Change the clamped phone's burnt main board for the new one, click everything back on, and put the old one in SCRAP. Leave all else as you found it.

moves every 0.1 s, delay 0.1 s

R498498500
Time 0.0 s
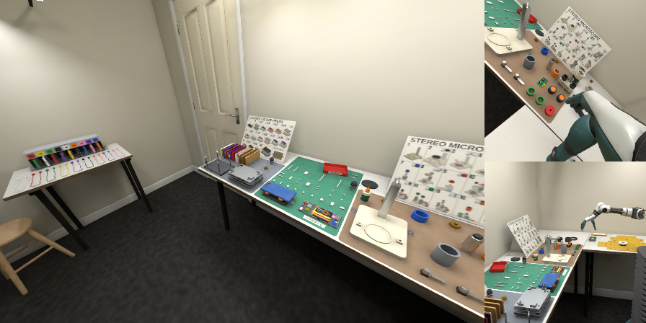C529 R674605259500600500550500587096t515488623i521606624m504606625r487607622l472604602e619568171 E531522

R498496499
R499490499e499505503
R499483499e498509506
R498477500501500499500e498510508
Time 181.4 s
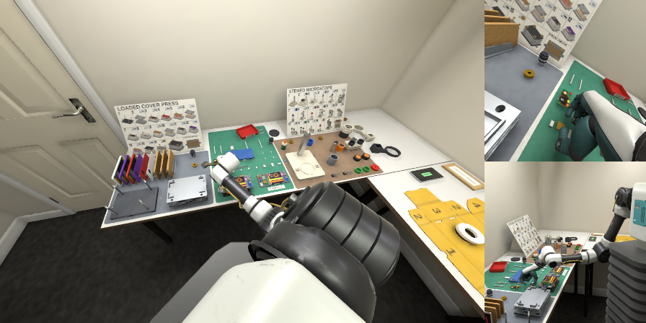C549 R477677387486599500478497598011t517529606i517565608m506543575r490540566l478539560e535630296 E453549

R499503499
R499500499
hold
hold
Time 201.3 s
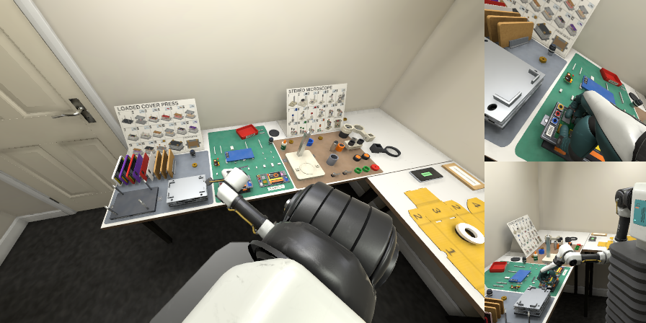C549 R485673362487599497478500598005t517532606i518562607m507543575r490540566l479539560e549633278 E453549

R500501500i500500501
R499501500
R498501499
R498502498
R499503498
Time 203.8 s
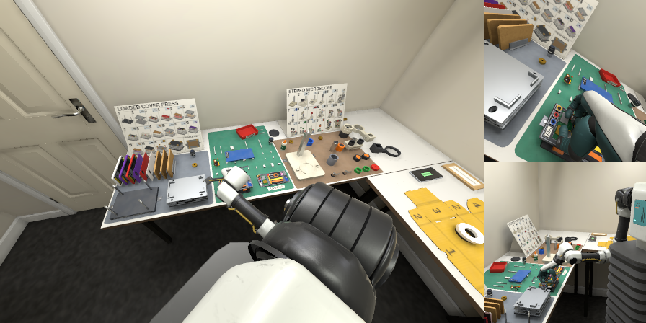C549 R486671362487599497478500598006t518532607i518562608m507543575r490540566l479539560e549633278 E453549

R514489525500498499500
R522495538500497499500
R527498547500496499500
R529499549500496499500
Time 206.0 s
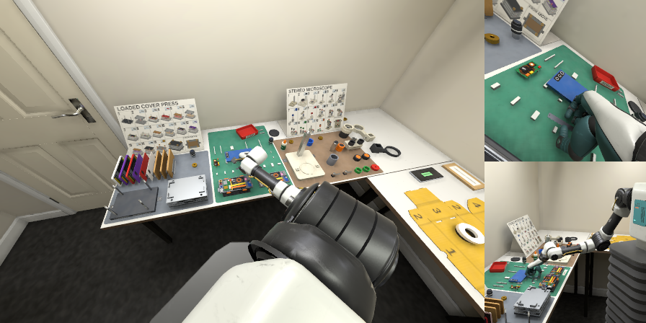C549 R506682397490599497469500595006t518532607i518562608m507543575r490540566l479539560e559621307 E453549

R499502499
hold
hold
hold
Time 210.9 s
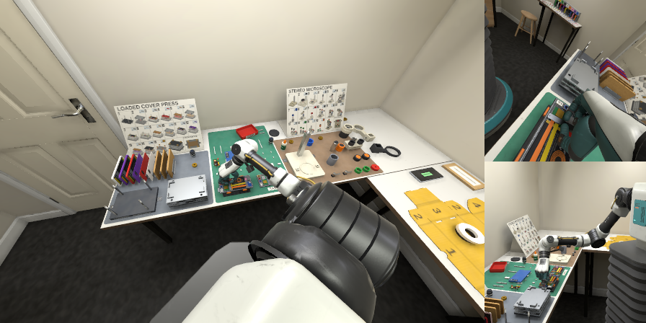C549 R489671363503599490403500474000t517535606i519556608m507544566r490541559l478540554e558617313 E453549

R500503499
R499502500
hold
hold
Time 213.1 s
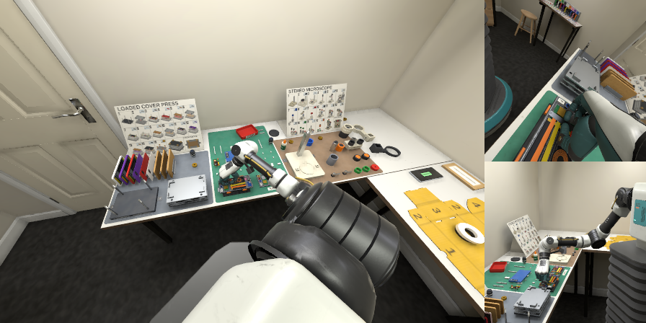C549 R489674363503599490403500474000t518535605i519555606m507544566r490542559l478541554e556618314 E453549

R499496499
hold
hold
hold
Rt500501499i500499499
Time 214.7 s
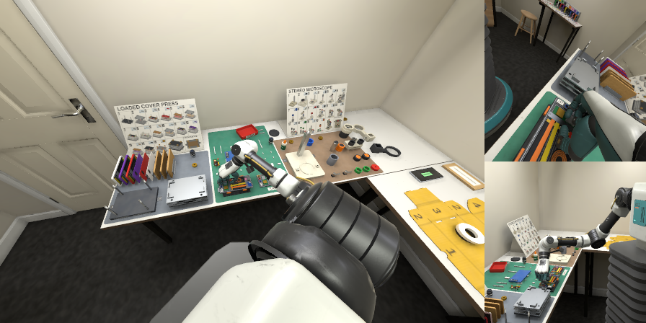C549 R489672363503599490403500474006t517532606i518562607m507543573r490541563l478540557e557617313 E453549

R500494499m500500501l501500501
Rr500499501
Rr500499501l500499501
hold
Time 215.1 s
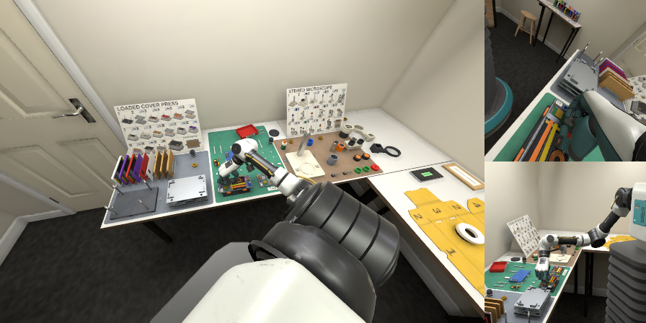C549 R489671363503599490403500474006t517532606i518562607m506543574r490541565l478540558e558617314 E453549

hold
R500494503500503500500t499488501i498512500r500500501l501499501
R501489508501507500500t497481508i497522510
R504490518502515499500t498477515i497530518
R506495526502523499500t499473515i499524514
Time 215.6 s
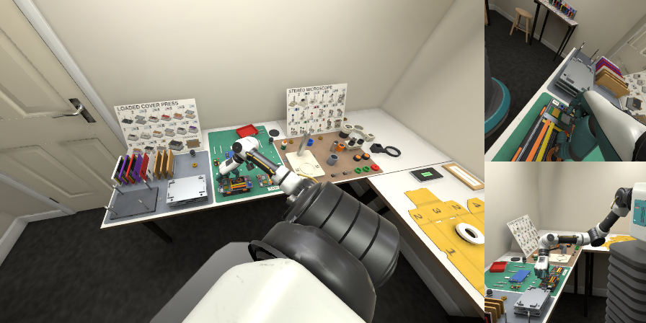C549 R490668365502599490402500480029t516518612i515580616m506543574r490540566l479539560e559616314 E453549

R508498533503529499500t503479509
R508498536503531499500t500488502i501506500
R508498537503532498500t499496500i500503500
R508499538503532498500
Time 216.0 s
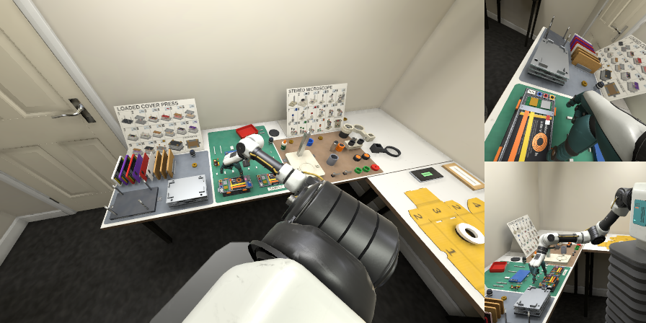C549 R493668379501600493402502519063t516494624i515600625m506543574r490540566l479539560e563614315 E453549

R508499538504533498500
R508499538504533499500
R507498537504533499500
R507498537504533498500
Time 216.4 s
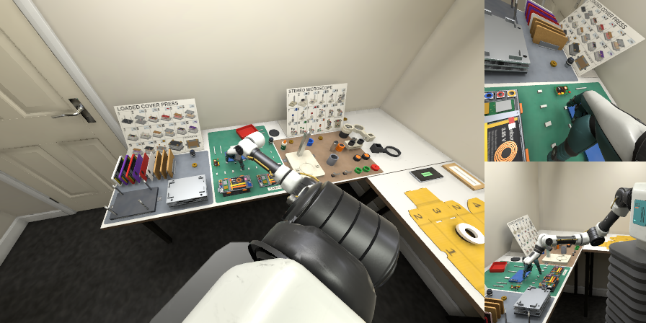C549 R496668395500600496420502560065t515492624i515601625m506543574r490540566l479539560e560615315 E453549

R507498537504532498500
R507498537503532498500
R507499535503530498500
R506499531503527498500
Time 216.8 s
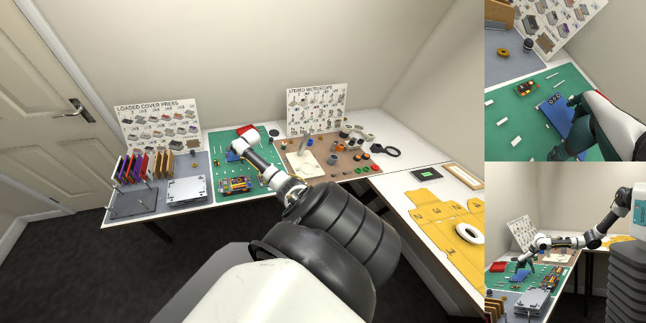C549 R499668410501600500453501588065t515492624i515601625m506543574r490540566l479539560e549617317 E453549

R505503522503520498500
R502506514502513499500
R501507506501507499500
R500505501
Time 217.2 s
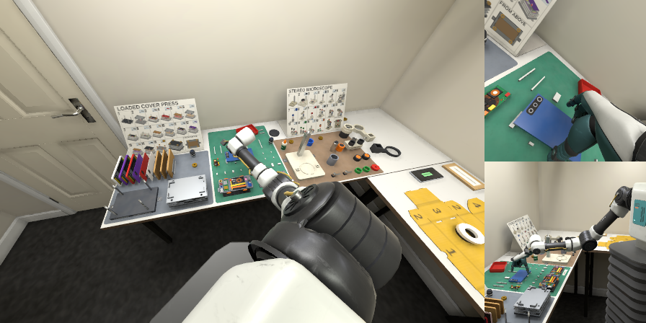C549 R501670418503600502477499597065t515492624i515601625m506543574r490540566l479539560e538617320 E453549

R500502498
hold
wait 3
Ri501501500m500500504
Rt500498500i504502500m499504523
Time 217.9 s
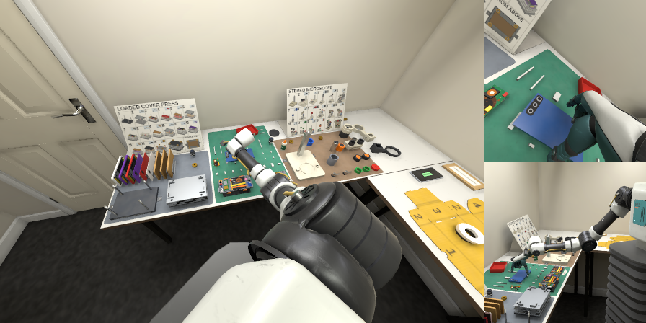C549 R501671419504600502478499598065t515492624i515601625m506543574r490540566l479539560e536617320 E453549

Rt500497499i507504499m498527543
Rt500496499i507504499m498552543
Rm500555524
Rm502534506
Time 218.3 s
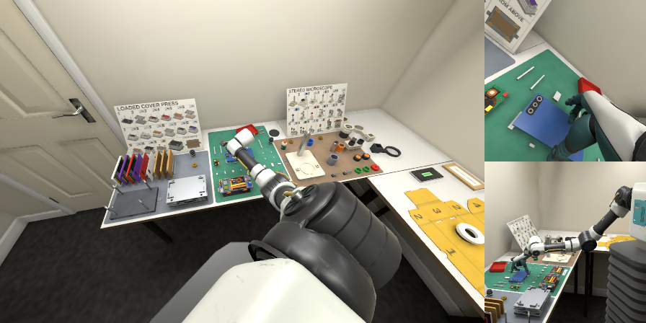C549 R501671419504600502478499598082t515489623i522602625m504569619r490540566l479539560e536617320 E453549

Rm502516500
hold
R500499499t500504501i500497500m501497500
R500503499m500495500
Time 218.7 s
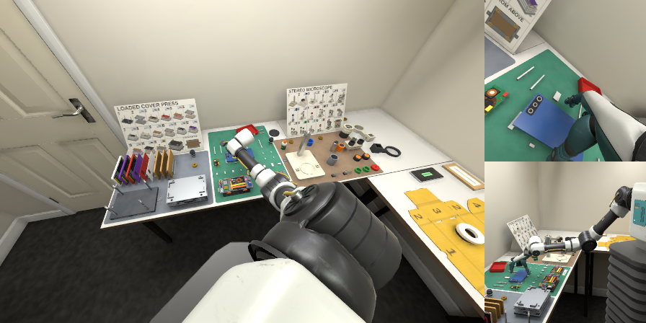C549 R501671419504600502478499598096t515488623i523604625m506606625r490540566l479539560e536617320 E453549

R500506498t500504501i501500500m500501500
R500507498t500511502i500499500m500498500r500500498l500501499
R500506499t500501500i501503499m500498500r500500499l500501500
R500505499t500508502i500501500m500495501l500500499
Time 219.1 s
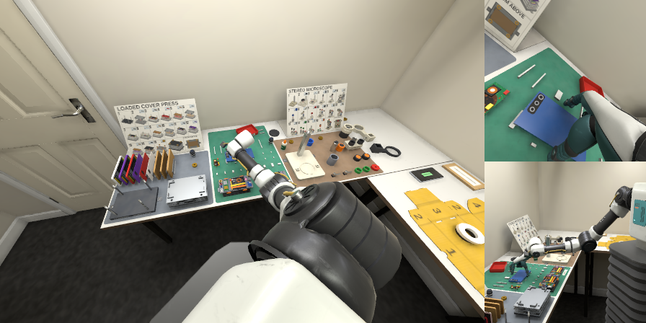C549 R501674419504600502478499598091t515495625i523598627m506603625r490540566l479539560e535617320 E453549

R500503499t500495499i501505498m500499500r500500501l500500501
R500502499t500496499
R500501498i500502499
R500500498m500501500
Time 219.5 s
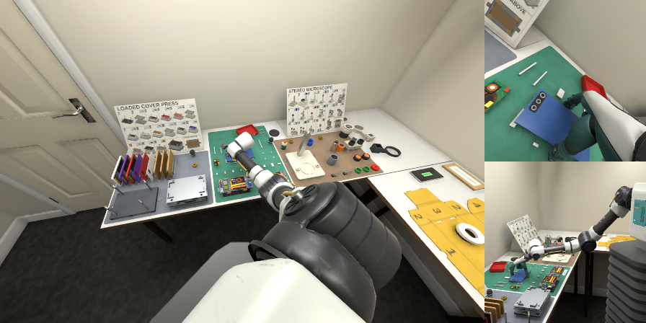C549 R501676419504600502478499598090t515495625i524600626m506600626r490540566l478539560e534617320 E453549

hold
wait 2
Rt500506500i500495500m500496500
hold
Rt500505500i500496500m500496500
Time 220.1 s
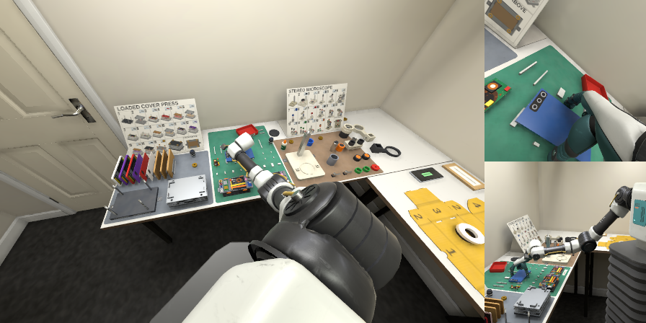C549 R501677419504600502478499598090t515495624i524599626m506600626r490540566l478539560e534617319 E453549

Rt500505500i500496500m500495500
Rt500505500i500496500
Rt500505500i500496500m500495500
Rt500502500i500501500m500499500
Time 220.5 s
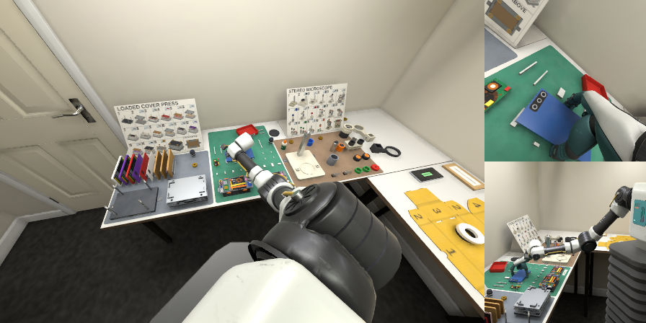C549 R501677419504600502478499598077t515501624i524593625m506594626r490540566l478539560e534617319 E453549

Rt500509501i500497501m500496500r500500499l501500498
Rt501518501i500493501m500493500r500500497
Rt501522500i499489501m500490499l501500497
R500496499r500500497
R500494499m500489499r500500497l501500497
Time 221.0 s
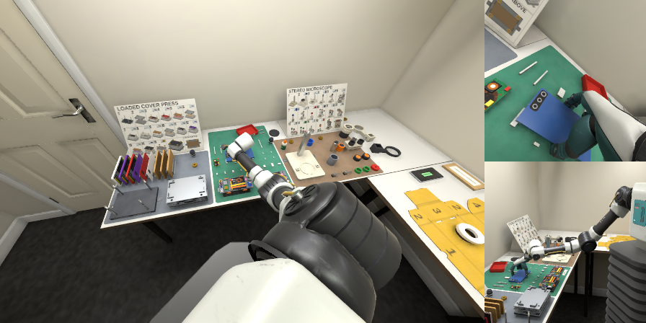C549 R501677419504600502478499598075t515503625i524593626m506593625r490540564l479539558e534617319 E453549

R500492499r500500497
R500492498r500500497l500500498
R500492499r500500497l500500498
R500492499
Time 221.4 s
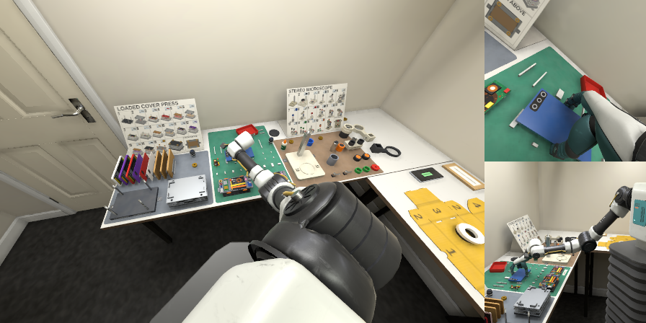C549 R501675419504600502478499598075t515503625i523593626m506593625r490540560l479540555e535617319 E453549

Rr500501498l500501498
R500496498
hold
Rt500520499r500501499l500501499
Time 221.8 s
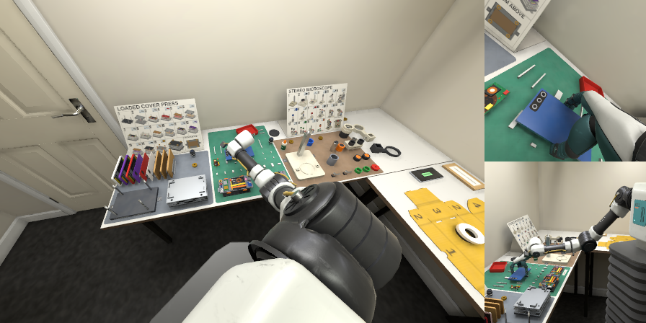C549 R501673419504600502478499598075t515503625i523593626m506593625r490541558l479541552e535617320 E453549

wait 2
R500488499r499501499l500501499
R500479497
R499474484
R498477468
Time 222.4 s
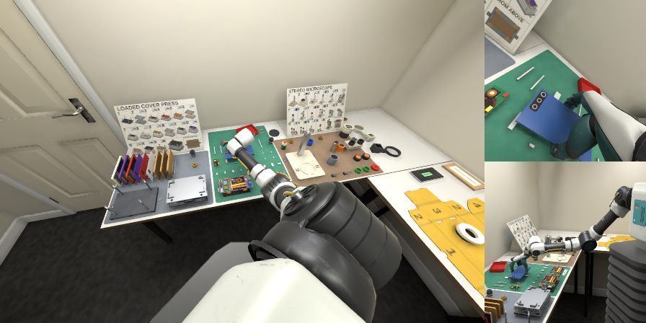C549 R501670418504600502478499598075t515503625i523593626m506593625r490542556l478542551e537617320 E453549

R497484454
R496492446500499501500
R495498441
R495499440
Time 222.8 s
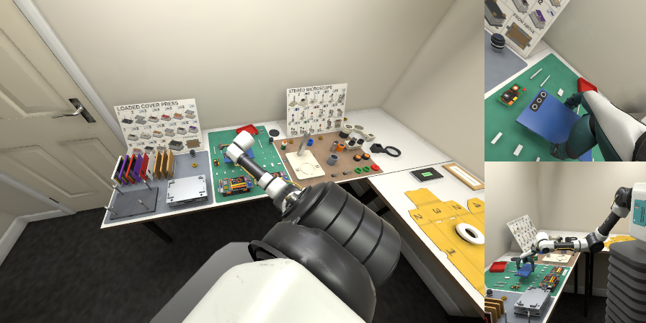C549 R500664403503600503478498597075t515503625i523593626m506593625r490542556l478542551e548622311 E453549

R495499441
R495499442
R495499445
R496500451
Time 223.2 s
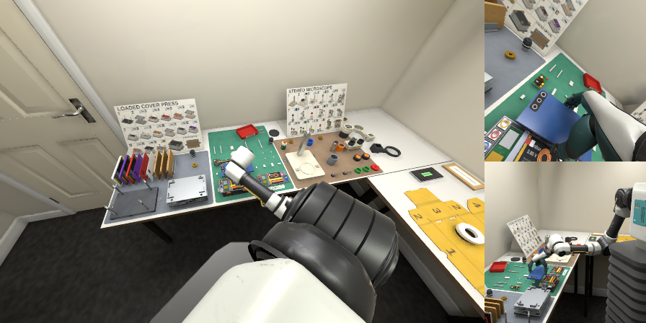C549 R499664380503600503477498597075t515503625i523593626m506593625r490542556l478542551e556627295 E453549

R497505464
R498509477
R498510489499500500500
R499508496
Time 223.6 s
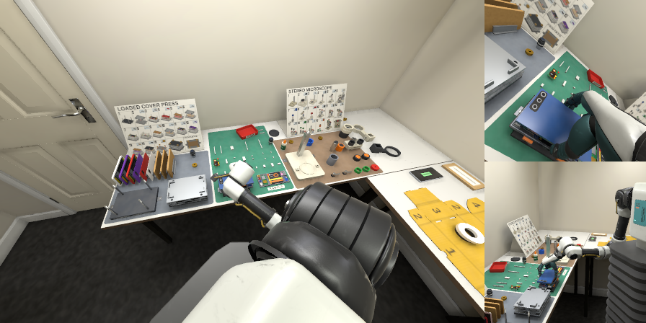C549 R498666365503600502477498597075t515503625i523593626m506593625r490542556l478542551e556631282 E453549

hold
R499501500
hold
hold
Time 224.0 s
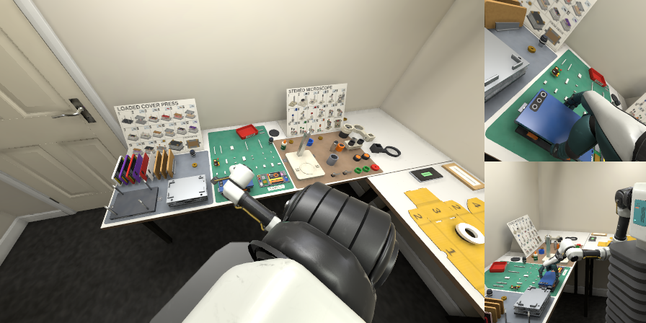C549 R498668364503600502477499597075t515503625i523593626m506593625r490542556l478542551e556631281 E453549

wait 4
R499499500
hold
hold
hold
R499500499
R499501499
R499502499500501500500
